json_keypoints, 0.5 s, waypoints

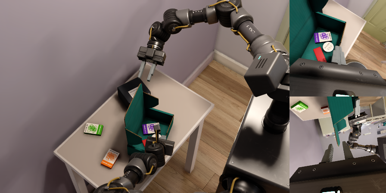R 564 -234 275, -9 93 -35, -100 -8 3, 30. L 413 -97 92, 14 -73 -66, -98 -18 0, 0. Base. Camera 125 661 1558, 25 -51 -82, -90 -43 -1
{"right": {"points": [574.1, -346.1, 317.0, 588.6, -232.3, 273.7, 538.7, -236.3, 275.4]}, "left": {"points": [396.4, -9.0, 171.8, 403.4, -99.0, 92.0, 423.0, -95.3, 92.1]}, "base": [0.0, 0.0, 0.000]}

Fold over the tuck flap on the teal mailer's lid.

{"right": {"points": [575.3, -322.6, 307.2, 587.4, -209.0, 263.9, 541.6, -212.7, 265.9]}, "left": {"points": [396.1, -9.0, 164.8, 402.6, -97.3, 83.2, 422.2, -93.6, 83.2]}, "base": [-0.1, 0.0, 0.000]}
